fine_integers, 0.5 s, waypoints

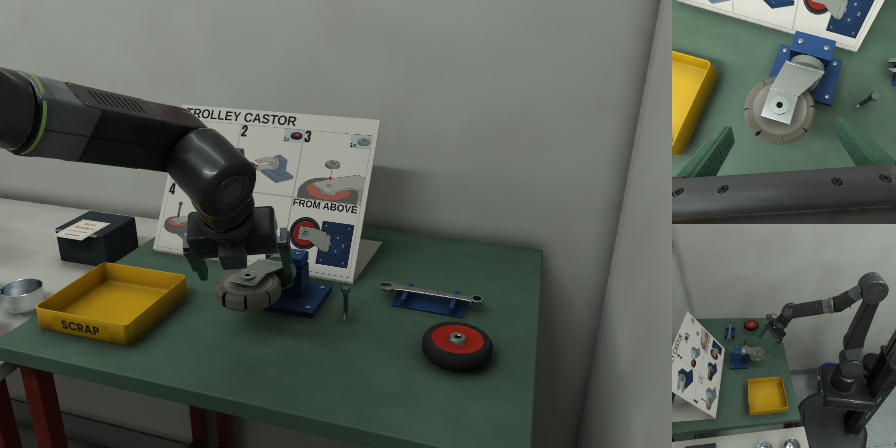R 531 -13 124, 51 28 -81, 55 -83 7, 110. Base. Camera -78 -539 518, 79 48 -38, 52 -85 0
53086,-1264,12434,-27540,-8661,-9076,10965,0,0,0

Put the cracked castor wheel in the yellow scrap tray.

56235,1198,6814,-27546,-7021,-9309,11000,0,7,0
